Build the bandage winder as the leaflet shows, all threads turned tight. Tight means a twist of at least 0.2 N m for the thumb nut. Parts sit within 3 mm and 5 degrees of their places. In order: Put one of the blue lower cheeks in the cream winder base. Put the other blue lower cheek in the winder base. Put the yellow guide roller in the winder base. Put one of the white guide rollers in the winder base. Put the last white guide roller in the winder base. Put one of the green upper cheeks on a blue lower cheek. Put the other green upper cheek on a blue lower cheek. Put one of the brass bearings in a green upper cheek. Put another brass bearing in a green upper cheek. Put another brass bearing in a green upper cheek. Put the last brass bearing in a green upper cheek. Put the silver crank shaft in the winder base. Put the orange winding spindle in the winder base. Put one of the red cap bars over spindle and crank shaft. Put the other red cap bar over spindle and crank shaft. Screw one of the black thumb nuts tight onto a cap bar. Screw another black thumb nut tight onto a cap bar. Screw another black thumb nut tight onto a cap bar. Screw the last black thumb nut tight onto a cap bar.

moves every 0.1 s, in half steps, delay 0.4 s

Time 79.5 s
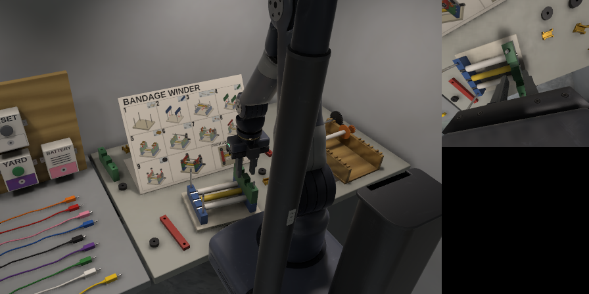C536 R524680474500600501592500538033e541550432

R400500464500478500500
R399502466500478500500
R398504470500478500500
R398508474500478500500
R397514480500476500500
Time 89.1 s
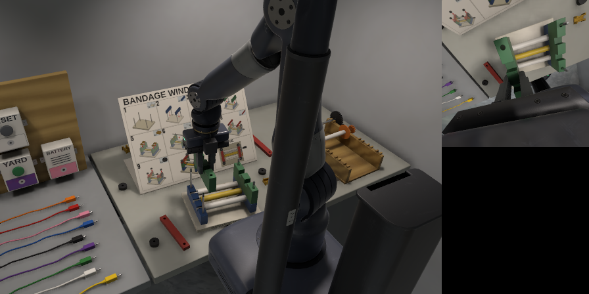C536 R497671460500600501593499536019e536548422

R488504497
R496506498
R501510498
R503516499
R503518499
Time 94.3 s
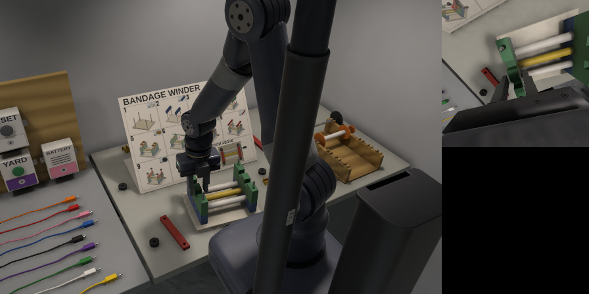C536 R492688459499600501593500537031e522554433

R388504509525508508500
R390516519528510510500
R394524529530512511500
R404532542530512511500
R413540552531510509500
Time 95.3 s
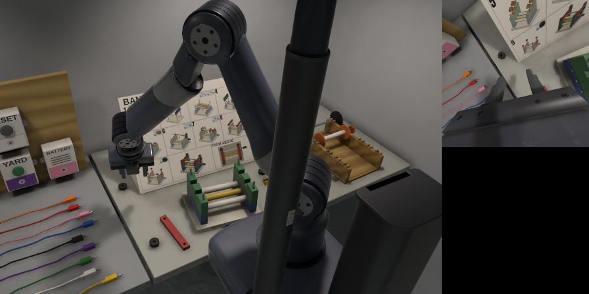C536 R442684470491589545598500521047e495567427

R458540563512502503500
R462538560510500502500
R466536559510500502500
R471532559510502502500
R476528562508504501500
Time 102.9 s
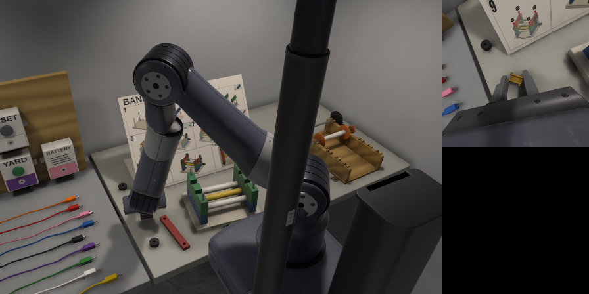C536 R451709464482575564596500527034e478583423

hold
R503480499
R503464499498502499500
R504464502484512497500
R506472502470522494500
R504478502461528494500
R501484498458532497500
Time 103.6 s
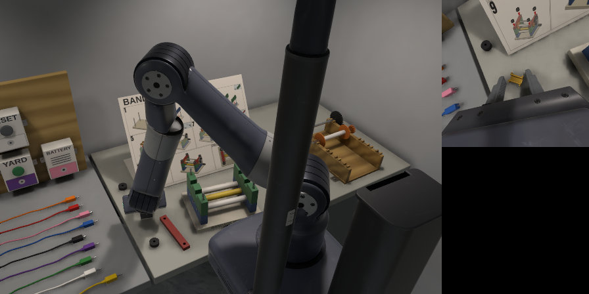C536 R451706464482575564596500527044e481579423

R501488498455532498500
R502492496452534499500
R500494496449536502500
R498498495454532506500
R497506497466524507500
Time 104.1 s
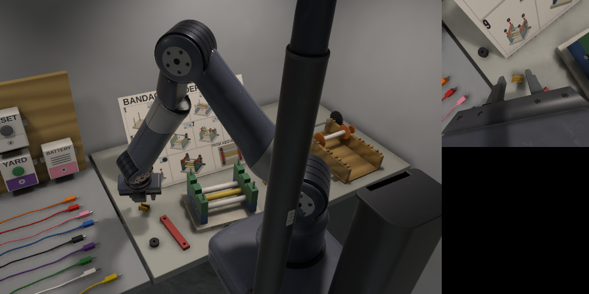C536 R452700464497592540600501504044e491571430

R499508497481514505500
hold
hold
hold
hold
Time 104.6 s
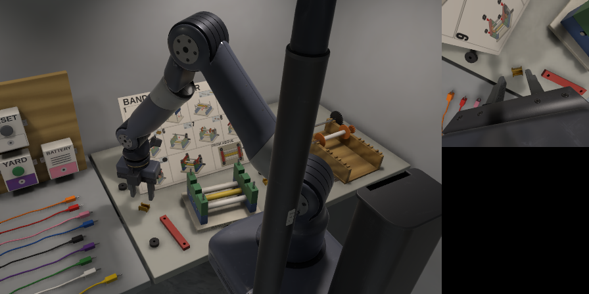C536 R451700463500600503597501477044e493573440

hold
R505500498
hold
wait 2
R505518498500506500500
R508538497500512500500
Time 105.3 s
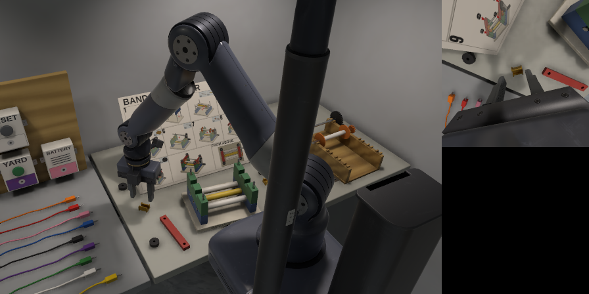C536 R451701463499600501597501476044e493573440

R508546497
R505538498500504500500
R503522499
hold
hold
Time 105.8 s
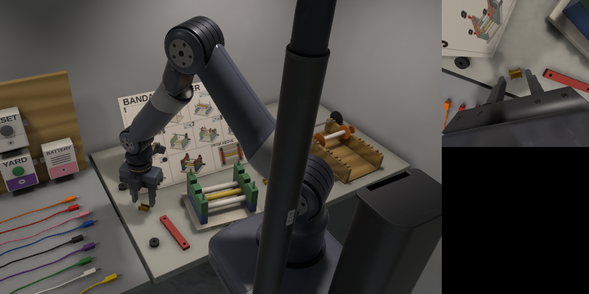C536 R452707463500600501596501471044e490576441

R503498499499500502460
R503500499499500502460
R503498499500500500460
R502498501500500500466
R502498501
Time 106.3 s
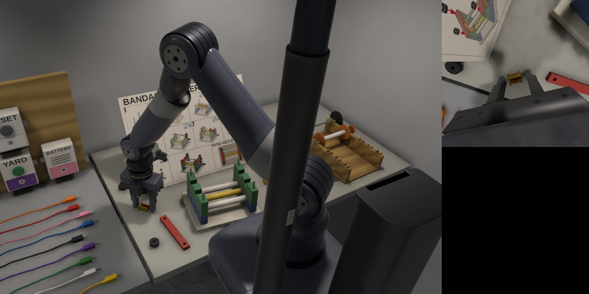C536 R452710462500600501595501470044e489578442

hold
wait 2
R504482500500498500500
R511462500500494500500
R532444502500486500500
R550432504500476500500
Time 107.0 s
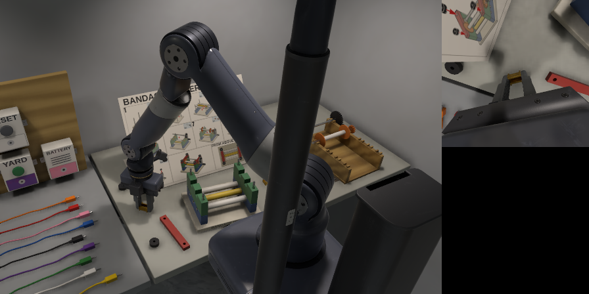C536 R452710462499600501595501470026e489578442

R567428507500466500500
R578432507500460500500
R584436507501456498500
R588440507501454498500
R586450508501454498500
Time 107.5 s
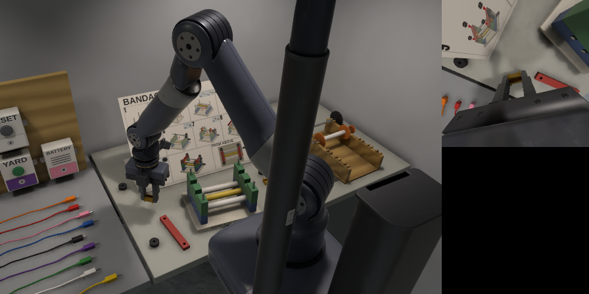C536 R458699463499600501598501480026e497570440

R581464508501458498500
R560490506499470497500
R535512504498482499500
R514514502500490500500
hold
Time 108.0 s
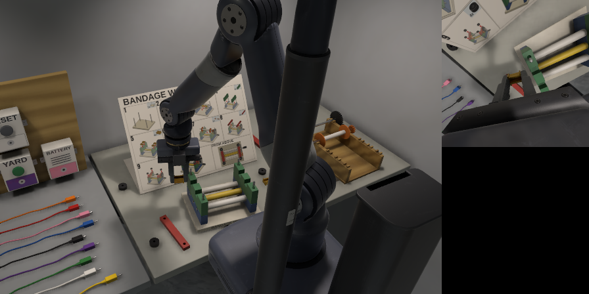C536 R482682465499600501597501525026e522554433

R503500499
hold
R502500501
R502510501
R502520501
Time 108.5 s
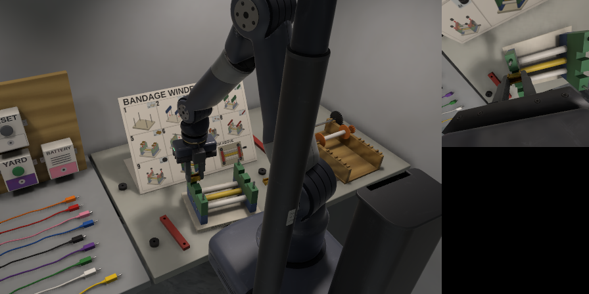C536 R489683466499600501593500537026e523554434

R500514500
R500504500
hold
hold
hold
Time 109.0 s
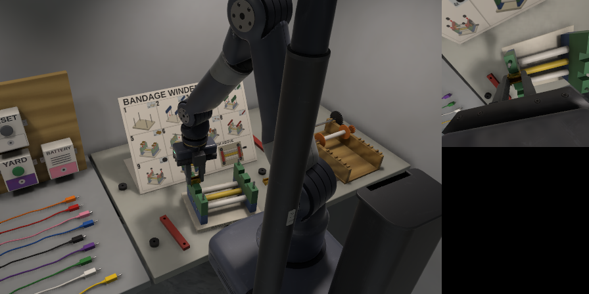C536 R489686466499600501593500537026e521555436

hold
hold
R500500500
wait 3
R502504501
R502512501
R503516499
R503514499
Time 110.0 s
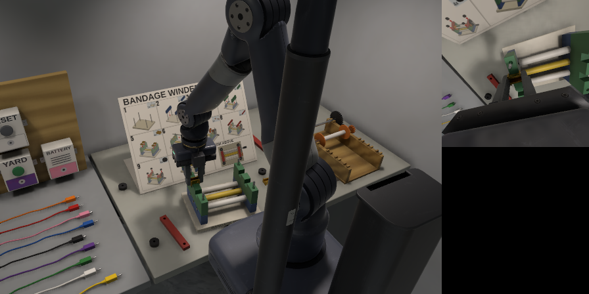C536 R489686466499600501593500537026e521556436

R503508499
hold
hold
R500502500500500500510
hold
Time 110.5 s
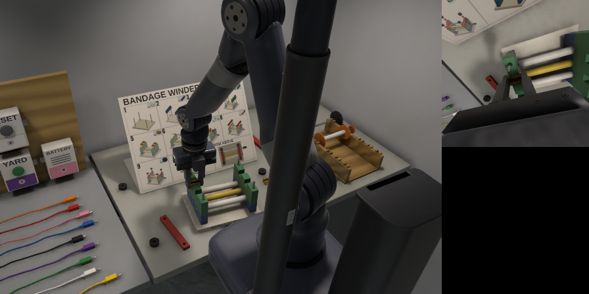C536 R489689466499600501593500537026e519557438

hold
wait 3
R502480501
R507460503
R529446514
R556442528500498500507
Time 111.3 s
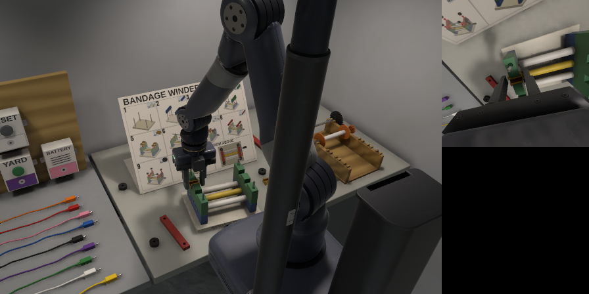C536 R489690466499600501593500537036e518557439

R579454540
R593470546500496500500
R598482550501496498500
R598488550501496498500
R600490551501496498500
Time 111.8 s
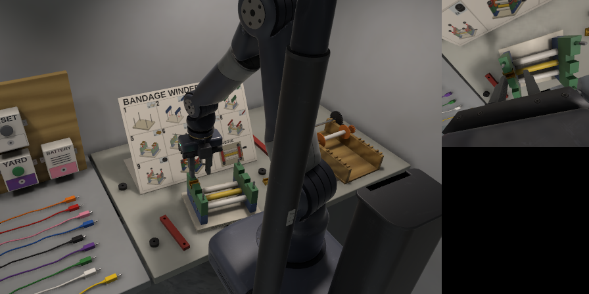C536 R497678470499600501592501538036e531551432

R600492551501496498500
R597504552501496498500
R594520551
R582550543501498498500
R566578534501498498500
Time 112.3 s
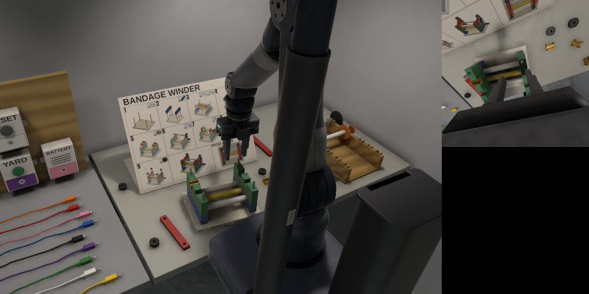C536 R520674483499600501591501541043e540550433

R543592521501498498500
R526596511
R511578505
R504554502
R501526498
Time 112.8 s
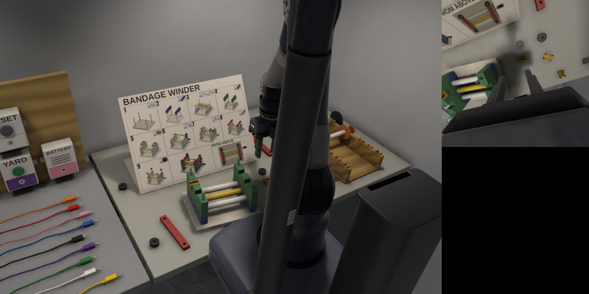C536 R543683495499600501590500543043e547555447

hold
hold
hold
R502520501500502500500
R501540503500506500500
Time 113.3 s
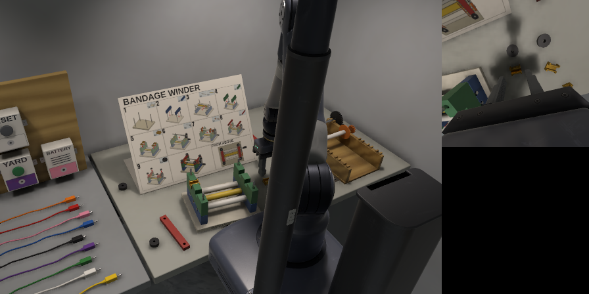C536 R547701497500600501590500544043e548565464

R501546503
R500538500500502500500
R501524498
hold
hold
